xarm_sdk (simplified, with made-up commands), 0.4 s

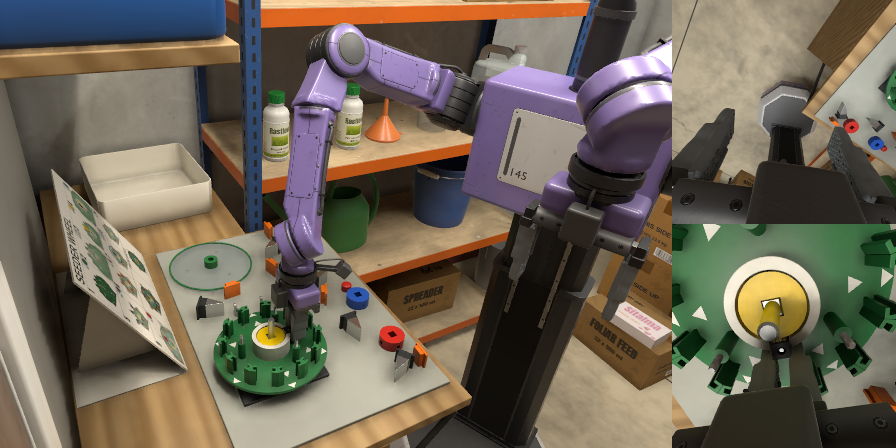R 493 -295 72, 0 0 -100, -42 -91 1, 15. L 525 125 422, 0 0 -100, 0 -100 0, 94. Base. Camera 1067 184 770, -70 -49 -52, -61 79 7
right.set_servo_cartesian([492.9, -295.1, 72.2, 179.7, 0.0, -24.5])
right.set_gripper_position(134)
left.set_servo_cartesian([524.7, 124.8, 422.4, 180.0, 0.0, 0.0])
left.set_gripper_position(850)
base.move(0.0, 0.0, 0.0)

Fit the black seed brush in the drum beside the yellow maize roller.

right.set_servo_cartesian([493.1, -295.3, 71.0, 180.1, 0.4, -24.6])
right.set_gripper_position(270)
left.set_servo_cartesian([525.2, 124.3, 422.3, 180.0, 0.0, 0.0])
base.move(0.2, 0.0, 0.0)
